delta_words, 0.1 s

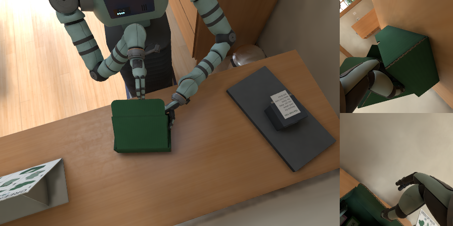R -122 720 350, 2 80 -60, 6 -60 -80, 65, tips 13 4 105, 17 85 106, 4 78 105. L -40 895 262, 4 19 -98, 100 1 4, 2, tips 12 -30 104, 18 -44 106, 3 -45 105. Base. Camera 983, -3 94 34, 100 3 0

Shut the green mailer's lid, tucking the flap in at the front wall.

R left 18 down 19 away 20 tipnear 1 cw 2 tipright 1 close 5t500504500i500502500m500495500 L right 0 close 2t504475489i499514492m501507495 B500500500
